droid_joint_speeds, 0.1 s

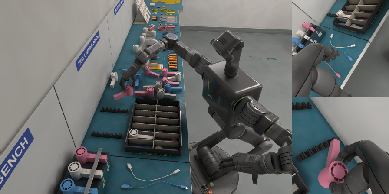R joints 125 73 -113 110 76 -59 40, 519 -345 924, 2 2 -100, 100 5 2, 42, tips 15 16 124, 24 73 125, 5 73 125, -10 41 57, -21 40 52. L joints 112 107 -69 112 125 -95 -36, 276 440 1031, 0 0 -100, -62 78 0, 96, tips 15 12 123, 21 -106 124, 4 -106 125, -13 -107 122, -28 -104 102. Torso joints 196. Base. Camera 727 725 1736, -23 -74 -64, -96 29 0

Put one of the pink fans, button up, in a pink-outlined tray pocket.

[-0.06, -0.61, 0.17, 0.76, -0.47, -1.02, 2.21, 0.71, 0.000, 0.000, 0.000, 0.000, 0.000, 0.000, 0.000, 0.000, 0.000, 0.000, 0.000, 0.000, 0.000, 0.000, 0.000, 0.00, 0.00, 0.00, 0.00, 0.00, 0.00, 0.00, 0.00, 0.000, 0.000, 0.000, 0.000, 0.000, 0.000, 0.000, 0.000, 0.000, 0.000, 0.000, 0.000, 0.000, 0.000, 0.000, 0.000, 0.000, 0.000, 0.00]
